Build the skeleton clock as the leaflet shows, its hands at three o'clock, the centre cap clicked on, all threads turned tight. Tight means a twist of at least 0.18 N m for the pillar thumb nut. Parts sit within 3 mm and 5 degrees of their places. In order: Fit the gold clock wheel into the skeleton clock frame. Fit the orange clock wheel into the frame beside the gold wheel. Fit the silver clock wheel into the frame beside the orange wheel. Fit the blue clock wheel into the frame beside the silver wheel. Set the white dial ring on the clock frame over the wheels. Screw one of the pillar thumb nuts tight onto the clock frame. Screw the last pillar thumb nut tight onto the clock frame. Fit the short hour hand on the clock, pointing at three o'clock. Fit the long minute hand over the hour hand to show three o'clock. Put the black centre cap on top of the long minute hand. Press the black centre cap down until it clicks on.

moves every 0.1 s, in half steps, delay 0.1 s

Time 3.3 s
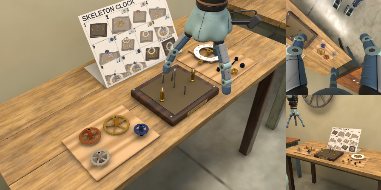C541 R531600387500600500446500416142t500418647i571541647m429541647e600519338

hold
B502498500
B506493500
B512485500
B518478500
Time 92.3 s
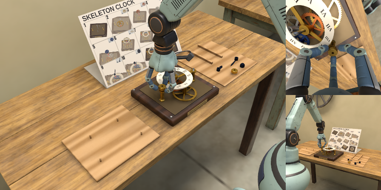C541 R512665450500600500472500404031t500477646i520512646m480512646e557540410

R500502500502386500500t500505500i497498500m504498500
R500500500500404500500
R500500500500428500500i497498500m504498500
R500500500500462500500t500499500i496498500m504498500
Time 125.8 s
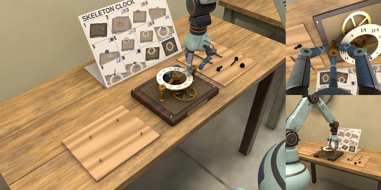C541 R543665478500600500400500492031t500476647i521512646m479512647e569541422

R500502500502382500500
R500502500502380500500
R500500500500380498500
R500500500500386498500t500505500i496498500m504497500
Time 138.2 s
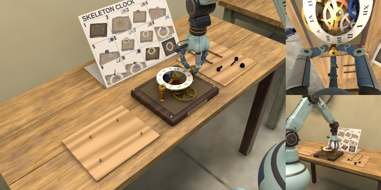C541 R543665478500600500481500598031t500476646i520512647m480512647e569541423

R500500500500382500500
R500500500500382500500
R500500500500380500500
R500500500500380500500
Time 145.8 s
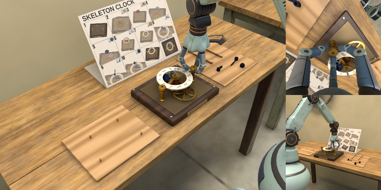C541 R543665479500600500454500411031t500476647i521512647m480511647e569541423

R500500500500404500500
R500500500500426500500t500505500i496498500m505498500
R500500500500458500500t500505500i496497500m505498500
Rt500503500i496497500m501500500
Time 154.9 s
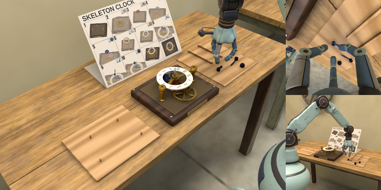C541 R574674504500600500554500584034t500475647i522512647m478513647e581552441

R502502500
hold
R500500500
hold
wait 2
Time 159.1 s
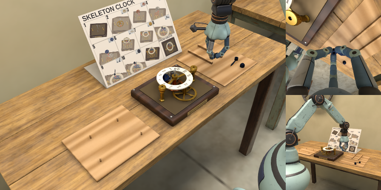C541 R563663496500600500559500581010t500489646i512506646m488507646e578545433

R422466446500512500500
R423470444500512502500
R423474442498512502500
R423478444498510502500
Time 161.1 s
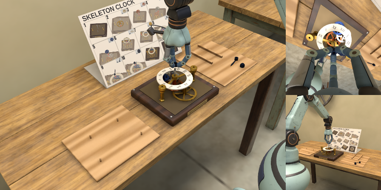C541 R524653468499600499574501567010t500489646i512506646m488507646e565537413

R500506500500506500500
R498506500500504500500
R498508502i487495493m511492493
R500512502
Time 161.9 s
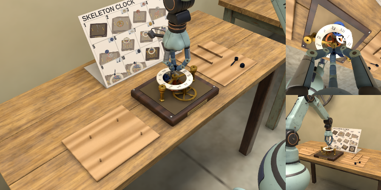C541 R524657468500600499576501565010t500489646i511508646m487506646e564539415

R500510500
R500512500i489493494m513495494
R500514500
R500512500
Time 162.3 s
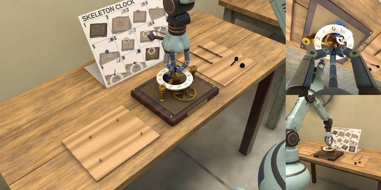C541 R524659468499600499576501565010t500489646i511508646m487506646e563540416

R500510500
R500510500
R500512500
R500512500
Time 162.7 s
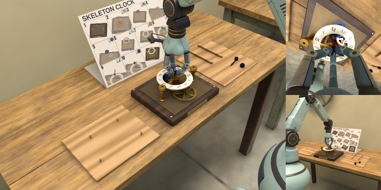C541 R524662468500600499576501565010t500489646i511507646m487507646e562541417

R500510500t500507497i489493493m513495493
R500510500
hold
hold
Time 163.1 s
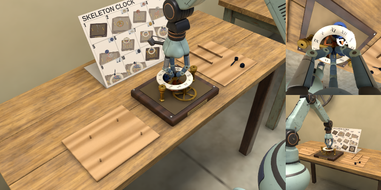C541 R524664468500600499576501565010t500488646i512506646m488507646e562542418

Rt500506497i491496495m510496495
R500500500t500502499i497499499m503498499
Rt500499500i501500500m499500500
R500500500t500497500i502501500m497501500
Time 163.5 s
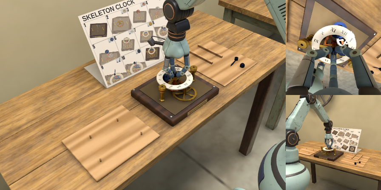C541 R524664468499600499576501565012t500488646i513507646m487508646e562542417

Rt500495500i504502500m496503500
Rt500492500i505504500m495503500
Rt500494500i503503500m497502500
hold
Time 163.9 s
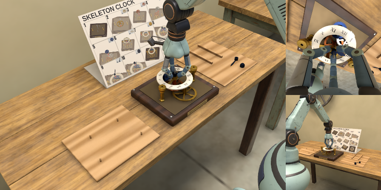C541 R524664468499600499576501565022t500481646i517509646m483510646e562542417

R500498500
R500488500
R500476500t500499500i502501500m499501500
R506460503500498500500
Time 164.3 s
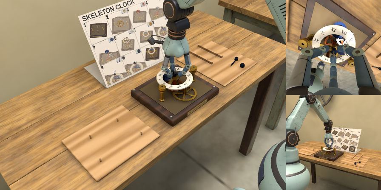C541 R524662468499600499576501565025t500479646i517510646m482510646e562541417

R512446510502494500500t500497500i503501500m498501500
R530446524500486500500
R548454537500476500500
R563472548500470500500
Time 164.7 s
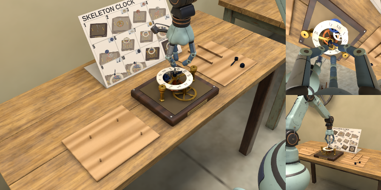C541 R529652472499600500571501570030t500477646i520511646m481511646e566537414

R570488553500466500500
R572502553500464498500
R572510555500464498500
R574514556502464498500
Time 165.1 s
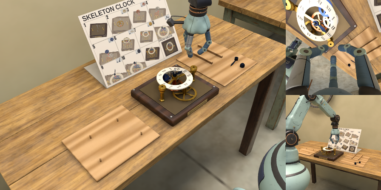C541 R544649483499600499551501586031t500476646i520511646m480512646e572536417

R574520556502464498500
R572522553500464500500
R572524553500464500500
R572526555502466498500
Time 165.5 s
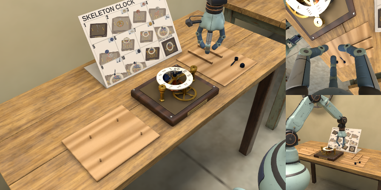C541 R560654495499600499525501597031t500476646i520511646m480512646e577540426

R572530553502466498500
R574532554502464498500
R574534556500464498500
R572536555500464498500
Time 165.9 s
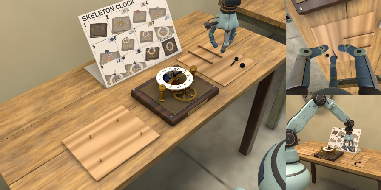C541 R576660507500600500499500600031t500476646i520511646m480512646e582546435

R570536553502464500500
R567536548502468500500
R558534543502472498500
R547530535502476498500
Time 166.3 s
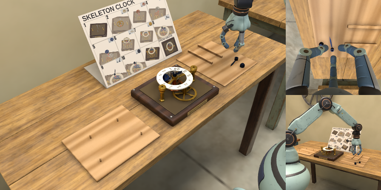C541 R591668518499600499474500596031t500476646i520511646m480512646e589555445

R536524527500482498500
R524518516500490500500
R510512510502494500500
R503506505
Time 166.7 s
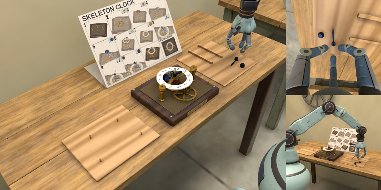C541 R598673523500600500463500593031t500476646i520511646m480512646e594562451

R502502502
hold
hold
hold
hold
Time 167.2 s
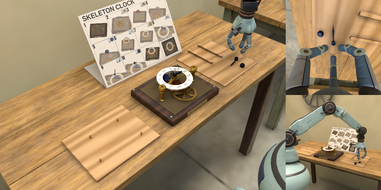C541 R598674524500600500462500592031t500476646i520511646m480512646e594563451

hold
R500510498
R498522498
R498532500
R498538500
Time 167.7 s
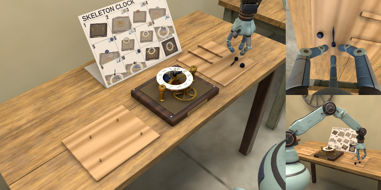C541 R598677523500600500462500592031t500476646i520511646m480512646e594564452

R500538500
R500532500
R500526500
R500516500
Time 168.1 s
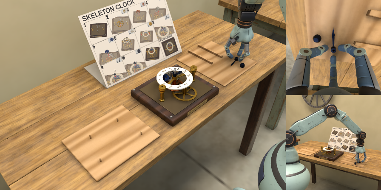C541 R598684523500600500462500592031t500476646i520511646m480512646e594568454

R500508500
R500504500
hold
Rt500504500i497499500m503498500
hold
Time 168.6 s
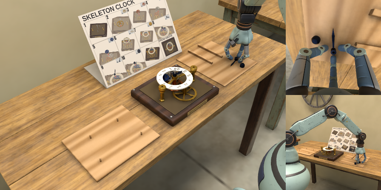C541 R598686523500600500462500592030t500476646i520511646m480512646e594569455

R500502500i497498500m503498500
Rt500504500i497498500m504498500
Ri497498500
Rt500504500i497498500m504498500
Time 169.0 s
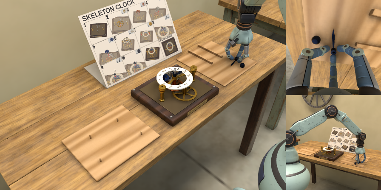C541 R598686523500600500462500592020t500482646i516509646m485509646e594569455

Rt500504500i496498500m504498500
Rt500504500m504498500
Rt500504500i496498500m504498500
Rt500502500i498499500m499500500
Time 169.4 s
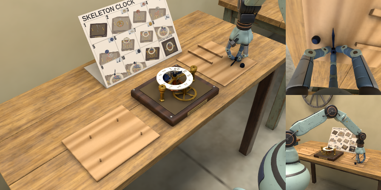C541 R598686523500600500462500592013t500486647i513507647m488507647e594569455

Rt500502499i496498498m504498498
Rt500506497i491495495m509495495
Rt500508496i488493493m513493493
Rt500508496
Rm511494494
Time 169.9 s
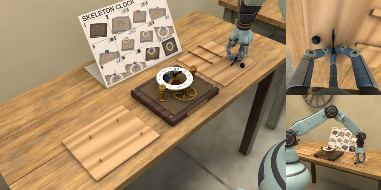C541 R598686523500600500462500592011t500487646i512507646m489506646e594569455

Rm510494494
hold
hold
R500490500
R500476500
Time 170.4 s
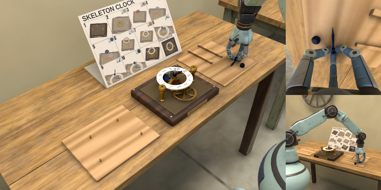C541 R598686523500600500462500592010t500487646i512507646m489506646e594570455

R500458500
R496442497500502500500
R482436487498512500500
R464440473498526500500
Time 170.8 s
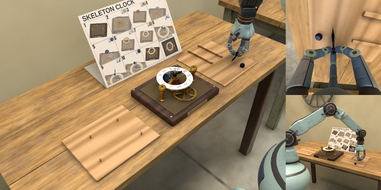C541 R597678523500600501462499593010t500487646i512507646m489506646e594564452

R444448458500538500500
R430454447500548500500
R421460441500554500500
R419466439498556502500
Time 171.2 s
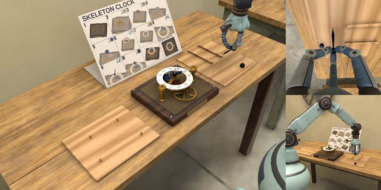C541 R586666514500600501489499599010t500487646i512507646m489506646e588553443

R419472439498556502500
R419474439498558502500
R418478437500558502500
R416480436500558500500
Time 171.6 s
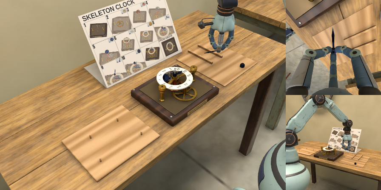C541 R569659501500600500531500595010t500487646i512507646m489506646e580544432

R418480437498558500500
R418482437498560502500
R416484436500560502500
R418488437500558502500
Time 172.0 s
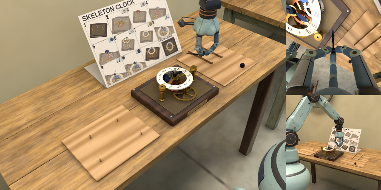C541 R550655487500600500569499572010t500487646i512507646m489506646e573539422

R421490439498558502500
R426492444498554502500
R437496454500544502500
R452498463500534502500
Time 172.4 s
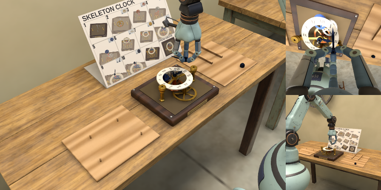C541 R531652473500600500594500534010t500487646i512507646m489506646e567537414

R468500476500524500500
R484504487500512500500
R493504495498506502500
R496502499t500508496i489493494m510495495
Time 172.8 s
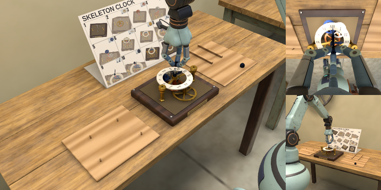C541 R525653468500600501598499520010t500487646i512507646m489506646e566537413

hold
R500500500
hold
hold
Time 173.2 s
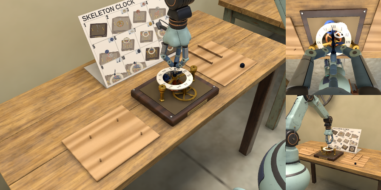C541 R525653468500600500598500518010t500487646i512506646m489506646e565537413

hold
R500502500500502500500
R500506500
R500510498500502500500
R500512500
